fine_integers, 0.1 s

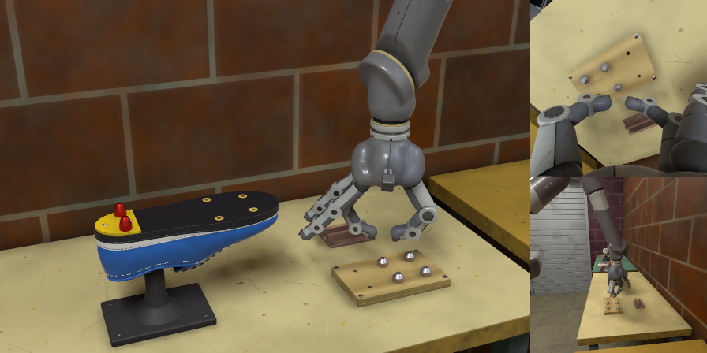R 521 -27 71, -1 0 -100, 80 60 -1, 20, tips 0 -23 158, 30 123 159, 0 20 160, -30 125 157. Base. Camera -113 767 626, 70 -59 -41, -65 -76 -1
52142,-2730,7068,-13981,-28041,46,2032,0,-2322,15788,3034,12291,15865,0,2039,16021,-3034,12462,15672,0,0,0

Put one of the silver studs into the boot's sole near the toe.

52078,-2839,4853,-13827,-28199,-62,2033,0,-2326,15795,3034,12554,15610,0,2101,16013,-3034,12481,15701,11,0,0
